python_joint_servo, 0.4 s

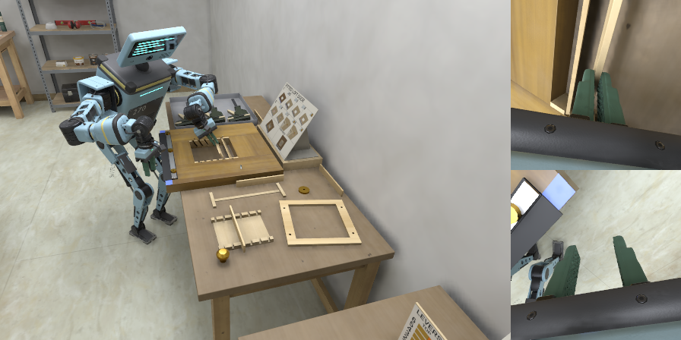R joints 115 61 -74 87 87 -100 10, 546 -424 924, 0 1 -100, 27 -96 -1, 40. L joints 123 -2 -98 73 69 -98 30, 588 -1 884, 35 36 -86, -61 -62 -50, 6. Torso joints 357. Base. Camera 1496 -1259 1712, -39 74 -54, 87 49 4
right.servo_j([2.000, 1.063, -1.291, 1.521, 1.518, -1.750, 0.170])
right.gripper.move(0.040)
left.servo_j([2.153, -0.036, -1.716, 1.273, 1.207, -1.713, 0.518])
left.gripper.move(0.006)
torso.move(0.357)
base.move(0.000, 0.000, 0.000)

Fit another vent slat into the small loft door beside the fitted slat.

left.servo_j([2.143, -0.025, -1.721, 1.281, 1.191, -1.697, 0.525])
left.gripper.move(0.000)
